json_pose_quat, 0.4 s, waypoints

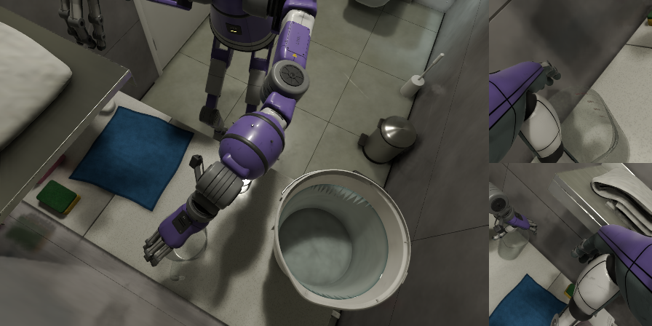R 474 -100 479, 0 0 -100, 100 0 0, 96, tips 15 -12 123, 21 106 124, 4 106 125, -13 107 122. L 745 62 143, 3 -2 -100, -79 61 -3, 96, tips 15 36 106, 21 -130 107, 4 -130 108, -13 -131 105. Camera 819 202 834, -38 -5 -92, -25 97 5
{"right": {"position": [0.474, -0.100, 0.479], "rotation": [0.000, 0.707, 0.707, 0.000], "gripper": 0.096, "thumb": [0.015, -0.012, 0.123], "index": [0.021, 0.106, 0.124], "middle": [0.004, 0.106, 0.125], "ring": [-0.013, 0.107, 0.122]}, "left": {"position": [0.745, 0.062, 0.143], "rotation": [0.007, -0.441, 0.898, -0.015], "gripper": 0.096, "thumb": [0.015, 0.036, 0.106], "index": [0.021, -0.130, 0.107], "middle": [0.004, -0.130, 0.108], "ring": [-0.013, -0.131, 0.105]}}

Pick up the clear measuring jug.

{"left": {"position": [0.746, 0.062, 0.134], "rotation": [0.007, -0.440, 0.898, -0.016], "index": [0.021, -0.129, 0.107]}}
